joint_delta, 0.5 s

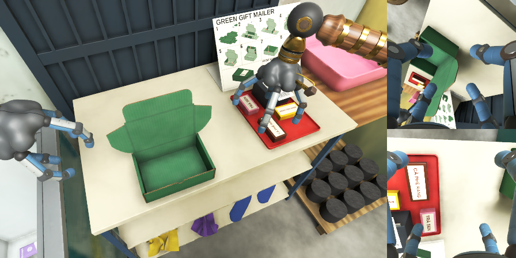R joints 59 68 -83 96 80 -95 -3, 680 -323 973, -6 20 -98, 79 61 8, 180, tips 0 -100 179, 100 0 179, 0 100 179, -101 0 179. L joints 42 73 -74 70 95 -94 -84, 792 251 1044, -11 -44 -89, 33 83 -45, 90, tips 0 55 179, 55 0 179, 0 -55 179, -55 0 179. Torso joints 394. Base. Camera 362 152 1530, 53 -32 -78, -53 -85 0

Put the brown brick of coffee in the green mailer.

R500500502490503499489501i500500500m500500500r500500500 L492502507478509491464500t500500500i500500500m499500500r500500500 B500500500
